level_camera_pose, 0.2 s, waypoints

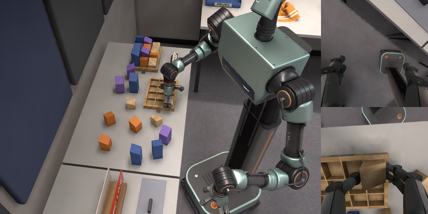R 44 1319 1145, 0 100 0, -14 0 -99, 42, tips 0 -30 145, 12 30 146, -12 30 146. L 216 1198 480, 0 100 0, -43 0 90, 126, tips 0 75 145, 12 -74 147, -12 -74 147. Base. Camera 1365, 0 77 64, 100 0 0
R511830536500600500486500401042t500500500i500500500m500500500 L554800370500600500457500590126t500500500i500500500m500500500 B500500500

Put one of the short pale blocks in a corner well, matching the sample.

R511830536500600501487501401057t500490500i500509500m500509500
